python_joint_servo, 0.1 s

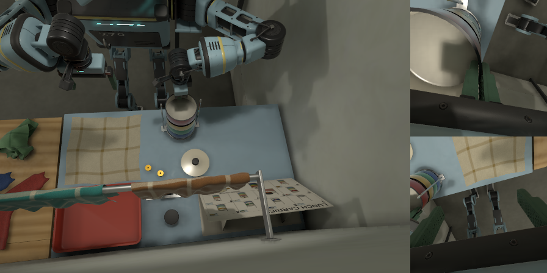R joints 131 18 -67 96 -72 115 -95, 429 -55 398, 0 0 -100, 0 -100 0, 110. L joints 134 54 -105 138 97 -82 0, 342 205 189, 0 0 -100, -99 -12 0, 4. Torso joints 405. Base. Camera 872 187 1106, -35 11 -93, 6 99 10
right.servo_j([2.284, 0.306, -1.164, 1.672, -1.260, 2.008, -1.658])
right.gripper.move(0.110)
left.servo_j([2.347, 0.942, -1.828, 2.417, 1.691, -1.430, -0.004])
left.gripper.move(0.004)
torso.move(0.405)
base.move(0.000, 0.000, 0.000)

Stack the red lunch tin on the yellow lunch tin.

left.servo_j([2.343, 0.945, -1.831, 2.422, 1.682, -1.429, 0.000])
left.gripper.move(0.000)
